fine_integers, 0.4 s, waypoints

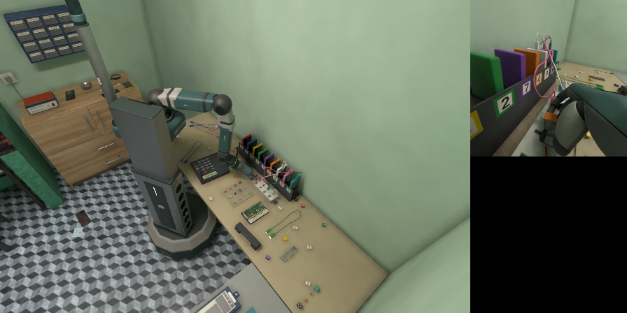R 169 -508 49, 48 -31 -82, -45 -89 7, 3, tips 14 34 106, 19 59 108, 7 46 63. Base. Camera -797 -754 1249, 64 24 -73, 37 -93 1
16887,-50809,4923,27466,-6203,8310,333,1428,3407,10560,1869,5922,10825,655,4558,6275,0,0,0

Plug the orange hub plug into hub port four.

17210,-51009,4726,25330,-8192,11165,0,1495,4005,10206,1928,5071,10391,654,4487,6204,6,1,2
